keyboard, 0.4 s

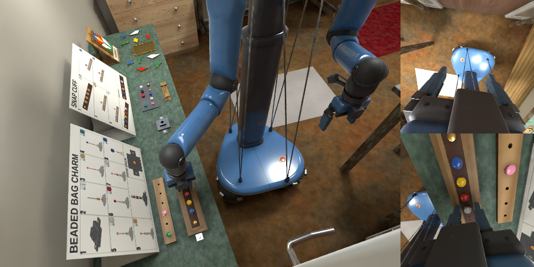R -144 783 314, 0 100 0, -96 0 -29, 33. L 405 674 477, 0 100 0, -97 0 -22, 94. Base. Camera 817, -9 82 57, 99 11 0

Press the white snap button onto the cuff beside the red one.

R> r23 s1
